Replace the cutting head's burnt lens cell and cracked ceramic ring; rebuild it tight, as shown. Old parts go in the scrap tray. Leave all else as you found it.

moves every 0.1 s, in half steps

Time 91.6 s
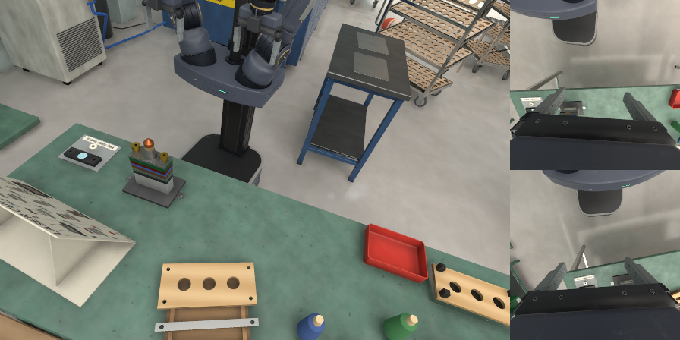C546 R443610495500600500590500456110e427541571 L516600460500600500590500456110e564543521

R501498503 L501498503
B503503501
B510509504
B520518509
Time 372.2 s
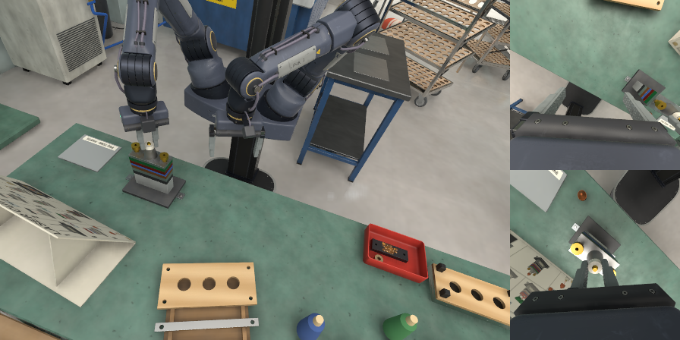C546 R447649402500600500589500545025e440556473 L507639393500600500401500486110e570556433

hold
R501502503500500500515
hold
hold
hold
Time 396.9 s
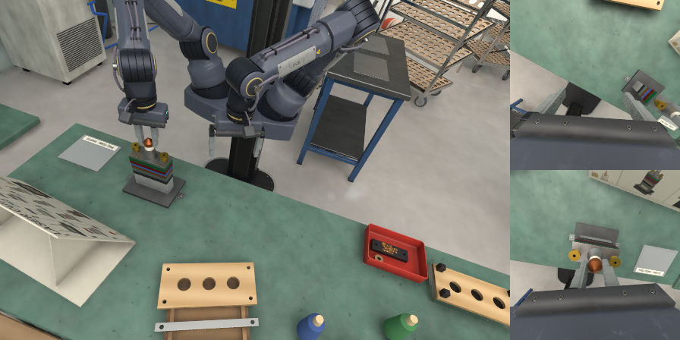C546 R448646401500600500400500505026e425564473 L507639393500600500401500486110e570556433

hold
hold
R501498503500508500500
R501498503500546500500
R501498503500586500500
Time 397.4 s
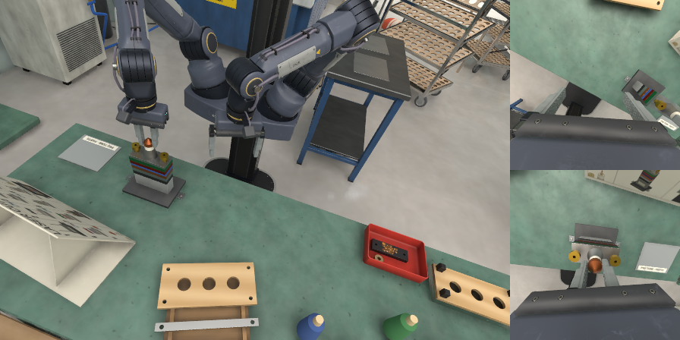C546 R448646401500600500402500518026e426563473 L507639393500600500401500486110e570556433

R501498503500604500500
R501498503500608500500
R502498501500606500500
R502498501500608500500
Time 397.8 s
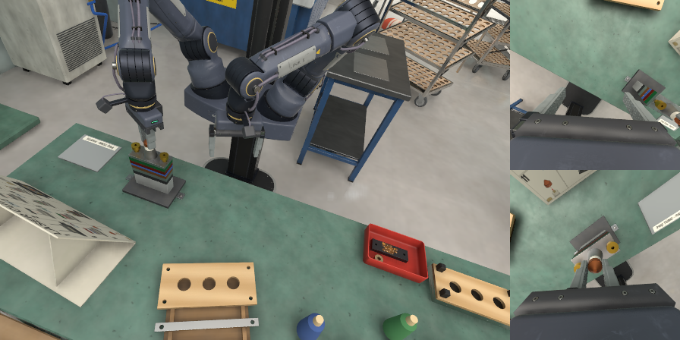C546 R447646402500600500442500581026e431560474 L507639393500600500401500486110e570556433

R502498501500610500500
R502498501500610500500
R502498501500608500500
R502498501502610501500
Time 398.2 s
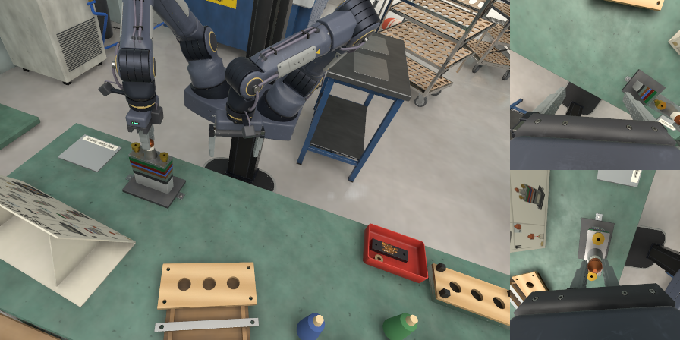C546 R447646402501600500517500598026e436558474 L507639393500600500401500486110e570556433

R502498501502610501500
R500498500500608500500
R500498500499610502500
R500498500499608502500
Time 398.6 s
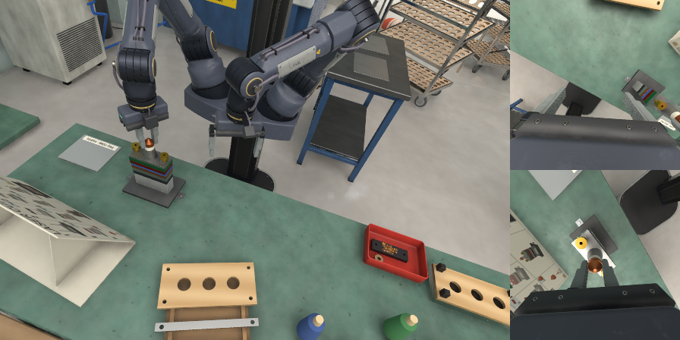C546 R448646402500600501583499555025e441555473 L507639393500600500401500486110e570556433

R500498500499606502500
R500498500499606502500
R500498500499608502500
R500498500499610502500
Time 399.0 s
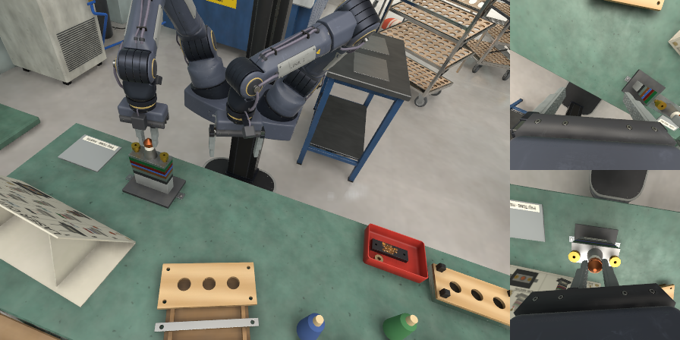C546 R448646402500600501598500480025e446554473 L507639393500600500401500486110e570556433

R500498500499610502500
R500498500499606502500
R500498500499610502500
R500498500499608502500
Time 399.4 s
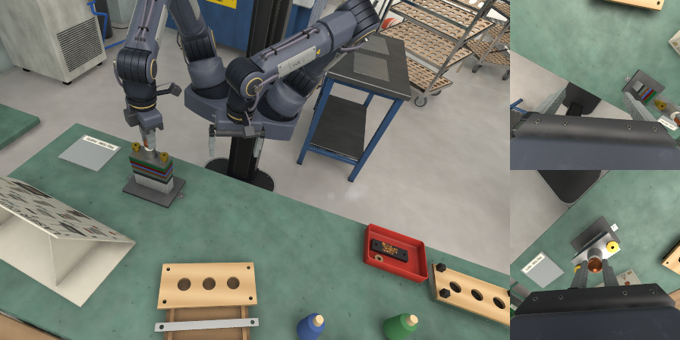C546 R448646402501600500555500416025e452552472 L507639393500600500401500486110e570556433

R500498500499608502500
R500498500500610500500
R500498500502608501500
R500498500502610501500
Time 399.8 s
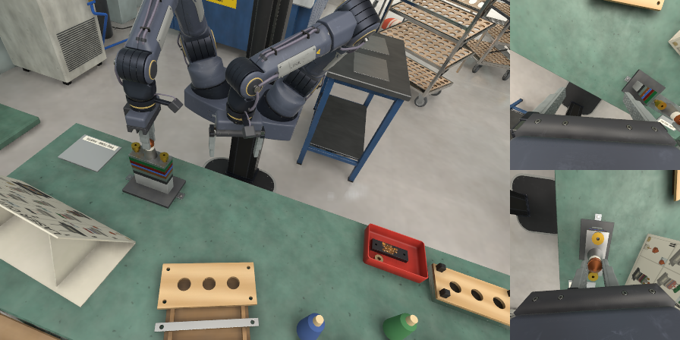C546 R448646402501600500478500402025e459552471 L507639393500600500401500486110e570556433

R500498500501608503500
R500498500499608502500
R500498500499610502500
R500498500500608500500
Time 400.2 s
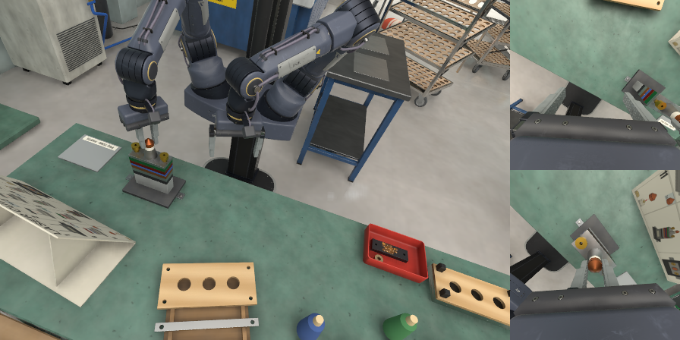C546 R448646402500600500415500448025e467552469 L507639393500600500401500486110e570556433

R500498500500606500500
R500498500499602502500
R500498500500564500500
hold
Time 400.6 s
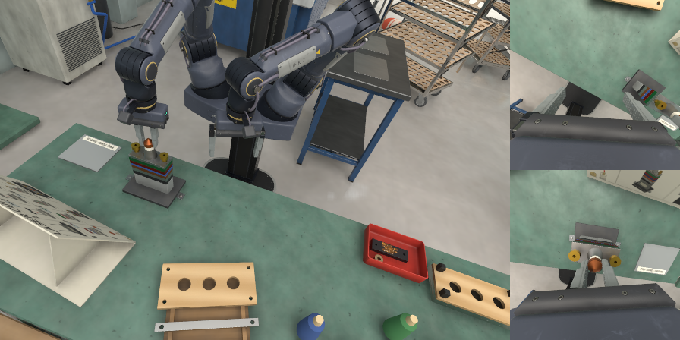C546 R448646402501600500401500511025e473554468 L507639393500600500401500486110e570556433

R500498500499504502500
hold
hold
R499498502500530500500e536514487
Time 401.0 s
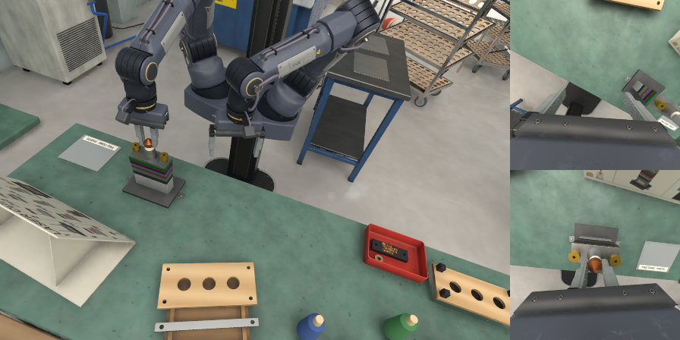C546 R448646402500600500401500515025e474554468 L507639393500600500401500486110e570556433

R499498502500554500500e568528476
R500498500499540502500
R501498503499518502500
R501498503500506500500
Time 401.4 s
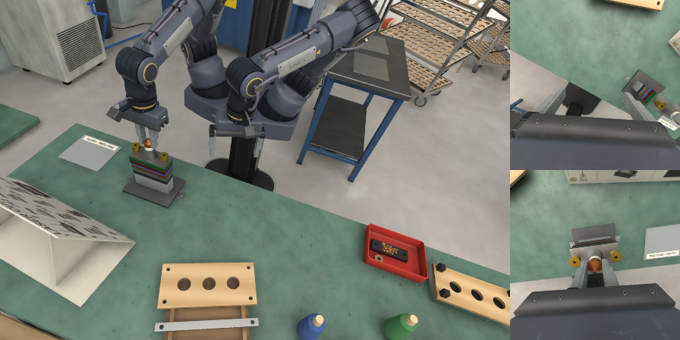C546 R448646402500600500407500537026e483557465 L507639393500600500401500486110e570556433

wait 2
R501498503500502500540
R501498503500502500540
R501498503500502500540
R501498503500502500540
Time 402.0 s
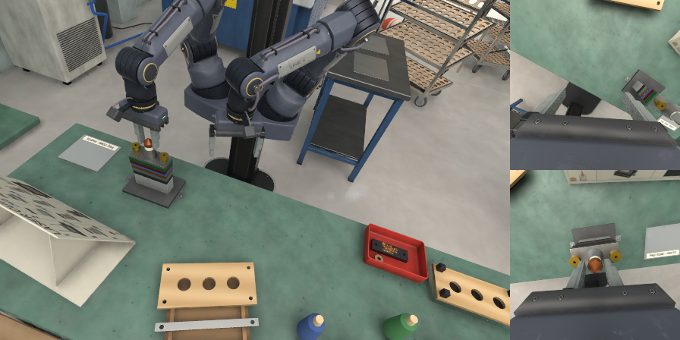C546 R448646402500600500407500537042e483557465 L507639393500600500401500486110e570556433

R501498503500502500540
R499498502500502500540
R499498502500500500540
R499500502500500500536
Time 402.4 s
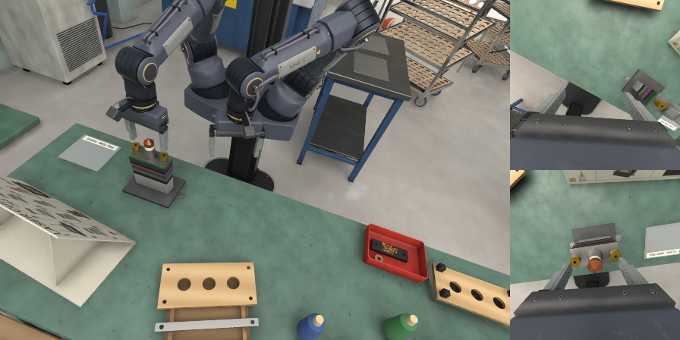C546 R448646402500600500407500538095e483557465 L507639393500600500401500486110e570556433

hold
hold
R501494503e507504497
R501476503e509502501
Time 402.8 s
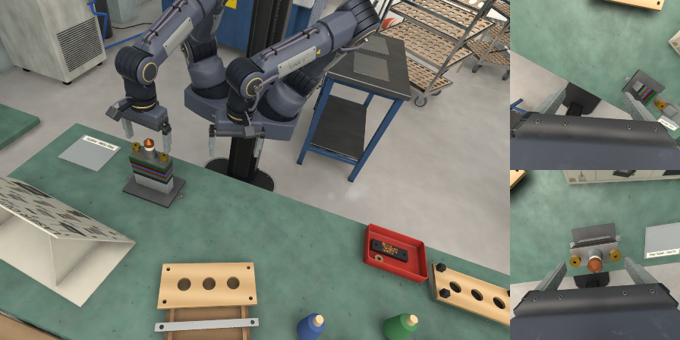C546 R448645402500600500407500538110e483557465 L507639393500600500401500486110e570556433

R500456504500498500500e510496506
R490446508500494500500e509496508
R477446514500486500500e501494510
R449456530500474500500
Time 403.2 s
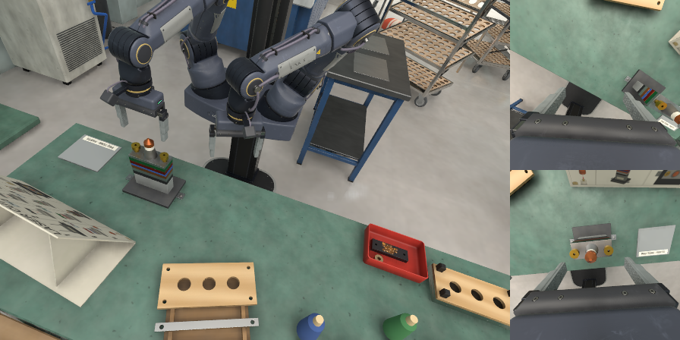C546 R444635403500600500405500531110e485556467 L507639393500600500401500486110e570556433

R424464545500462500500
R409478552500460500500 L498498503
R406486555500458500500
R406494555500458500500
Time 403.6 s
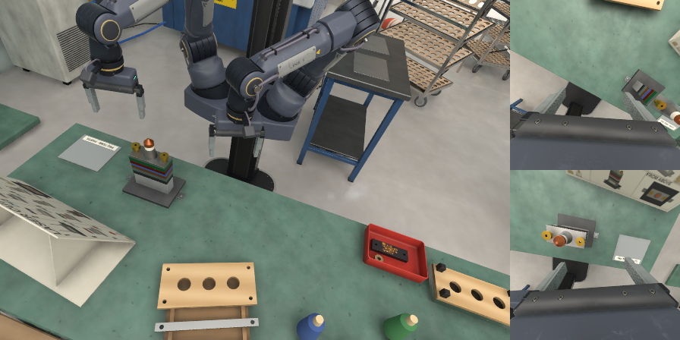C546 R425631414500600500400500501110e473550473 L507639393500600500401500486110e570556433

R407498553502460501500e431486521
R407504553502460501500e432490519
R407510553500458500500e437496515
R411520554500460500500
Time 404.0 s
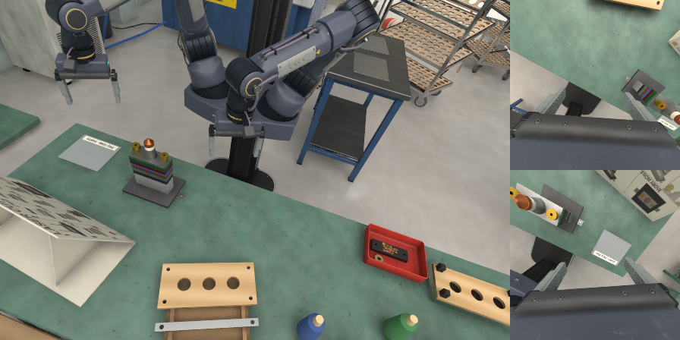C546 R405632425500600500404500471110e459548477 L507639393500600500401500486110e570556433

R420526547500462500500
R445528532500472500500
R472526518499482502500
R492518509499490502500
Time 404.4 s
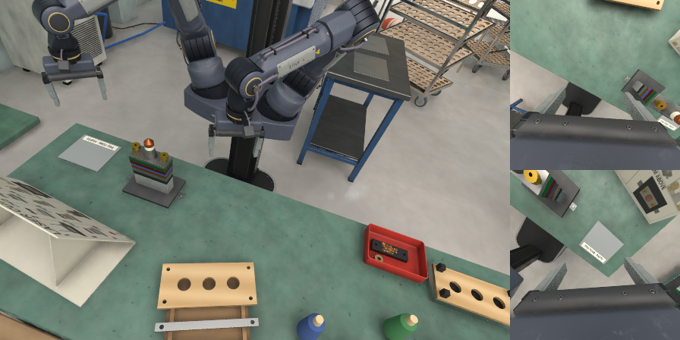C546 R395638431500600500411500454110e450550478 L507639393500600500401500486110e570556433

hold
hold
hold
hold
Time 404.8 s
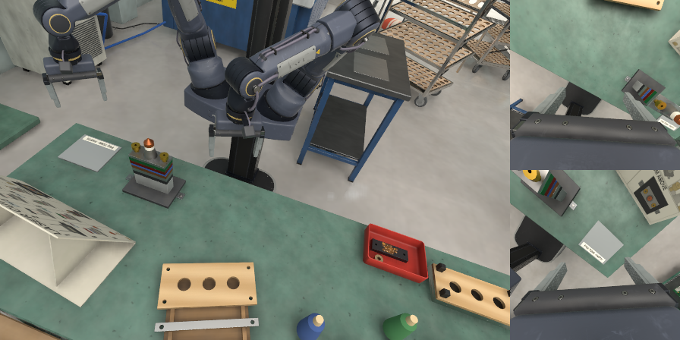C546 R395639431500600500412500453110e450550478 L507639393500600500401500486110e570556433

hold
hold
hold
hold
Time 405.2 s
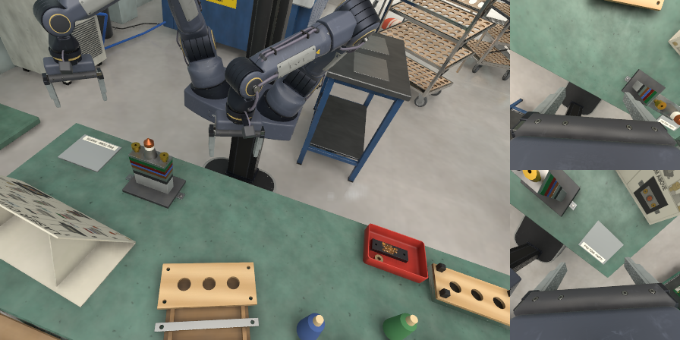C546 R395639431500600500412500453110e450550478 L507639393500600500401500486110e570556433

done
